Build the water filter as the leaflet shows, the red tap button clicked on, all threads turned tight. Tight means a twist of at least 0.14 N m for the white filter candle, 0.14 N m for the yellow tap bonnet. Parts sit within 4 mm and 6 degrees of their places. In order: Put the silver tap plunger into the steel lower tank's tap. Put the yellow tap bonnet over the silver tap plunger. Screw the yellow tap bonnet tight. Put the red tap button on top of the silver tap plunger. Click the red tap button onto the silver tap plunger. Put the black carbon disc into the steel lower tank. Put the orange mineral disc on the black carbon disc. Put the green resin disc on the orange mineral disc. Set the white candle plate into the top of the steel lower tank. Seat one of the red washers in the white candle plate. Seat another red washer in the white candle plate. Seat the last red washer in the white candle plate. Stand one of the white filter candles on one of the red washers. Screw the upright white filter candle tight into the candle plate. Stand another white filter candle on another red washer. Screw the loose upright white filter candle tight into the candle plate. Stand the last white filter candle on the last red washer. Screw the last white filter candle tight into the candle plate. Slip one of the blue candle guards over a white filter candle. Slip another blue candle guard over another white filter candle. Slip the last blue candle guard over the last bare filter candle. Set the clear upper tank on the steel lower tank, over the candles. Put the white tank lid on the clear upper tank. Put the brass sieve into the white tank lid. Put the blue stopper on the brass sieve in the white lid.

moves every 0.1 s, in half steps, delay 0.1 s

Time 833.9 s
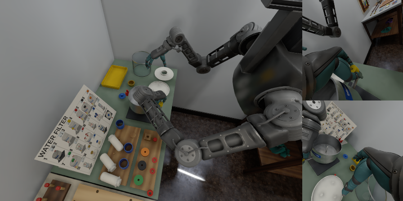C556 R514652421501600500401501484096t515488623i521606624m504606625r487607622e600665441 L522686370512599507418514444012t520471624i515432625m506457568r490460560e542639283

Lt493485495m500500497r500499497
hold
Lt493486496i503515496m500500498r500499498
Lt497494499i501507499m500499500r500499500
Lt500501500i500499500m500500502r500500501
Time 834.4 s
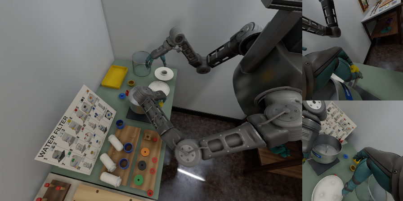C556 R514652421501600500401501484096t515488623i521606624m504606625r487607622e600665441 L522686371512599507418514444013t520472624i514431625m507456565r490458557e542639283

Lt500503500i500498500m500500502
Lt500504500i500496500r500501501
Lt498507500i500494500m500500502r500501503
Lt496507500i500497500m500500505r500501505
Lt496505500m500500506r500501506
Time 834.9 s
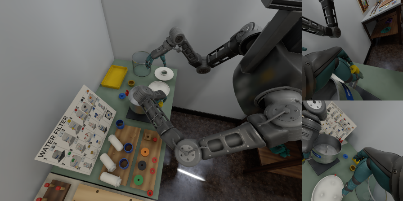C556 R514652421501600500401501484096t515488623i521606624m504606625r487607622e600665441 L522686371512599507418514444023t518479624i514425625m507457568r490459560e542639283

Lm500500505r500501505
Lm500500503
Lt499500500m500500502
Lr500500501
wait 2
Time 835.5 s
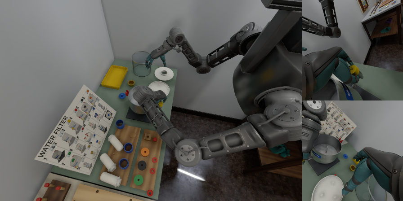C556 R514652421501600500401501484096t515488623i521606624m504606625r487607622e600665441 L522686371512599507418514445024t515481624i515426625m507457574r490460566e542639283

L500500500500496500500
L500500500500490500500
L500502500499466502500e511504461
L501502498499436502500
L502502494500418500500
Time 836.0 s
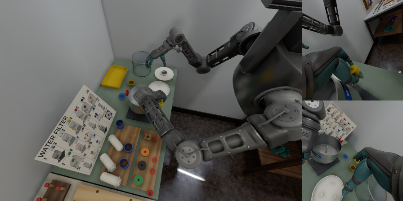C556 R514652421501600500401501484096t515488623i521606624m504606625r487607622e600665441 L522686371510599508428513432024t515481624i515426625m507457574r490460566e545640275

L501500496500412500500t500498500i501503500
L500500500501412503500t500495500i501505500
L502500501501412503500i500505500
L503500499502426501500t500496500i500505500
